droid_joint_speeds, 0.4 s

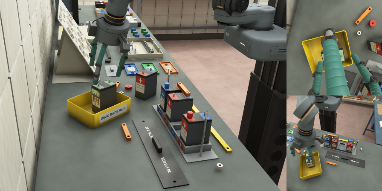R joints -20 -3 52 67 -40 70 40, 688 161 137, 17 -26 -95, -45 -88 16, 98. Torso joints 852. Camera 779 1178 561, -20 -87 -45, -98 21 4

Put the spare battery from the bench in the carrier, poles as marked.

[0.07, -0.04, -0.74, 1.19, 0.04, -0.53, 0.31, 0.23, 0.000]
